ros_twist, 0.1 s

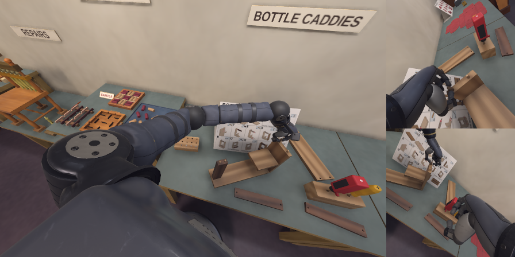R 468 -361 314, 0 1 -100, 88 48 1, 7, tips 18 31 106, 18 63 108, 7 44 74, -10 40 66, -21 39 59. L 637 -45 209, 0 0 -100, -74 67 0, 5, tips 17 -33 106, 18 -60 107, 7 -45 62, -10 -42 56, -22 -42 51. Base. Head 40 51. Camera 109 49 726, 48 41 -77, 64 -77 0

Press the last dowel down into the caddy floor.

right_twist: {linear: {x: 0.000, y: 0.000, z: 0.000}, angular: {x: 0.00, y: 0.00, z: 0.00}}
right_gripper: {position: 0.007}
right_thumb: {thumb_x: 0.000, thumb_y: 0.000, thumb_z: 0.000}
right_index: {index_x: 0.000, index_y: 0.000, index_z: 0.000}
right_middle: {middle_x: 0.000, middle_y: 0.000, middle_z: 0.000}
right_ring: {ring_x: 0.000, ring_y: 0.000, ring_z: 0.000}
right_little: {little_x: 0.000, little_y: 0.000, little_z: 0.000}
left_twist: {linear: {x: 0.000, y: 0.000, z: 0.000}, angular: {x: 0.00, y: 0.00, z: 0.00}}
left_gripper: {position: 0.005}
left_thumb: {thumb_x: 0.000, thumb_y: 0.000, thumb_z: 0.000}
left_index: {index_x: 0.007, index_y: -0.001, index_z: 0.010}
left_middle: {middle_x: 0.000, middle_y: 0.000, middle_z: 0.010}
left_ring: {ring_x: 0.000, ring_y: 0.000, ring_z: 0.030}
left_little: {little_x: 0.010, little_y: 0.010, little_z: 0.040}
cmd_vel: {linear: {x: 0.000, y: 0.000}, angular: {z: 0.00}}
head: {pan: 0.00, tilt: 0.00}
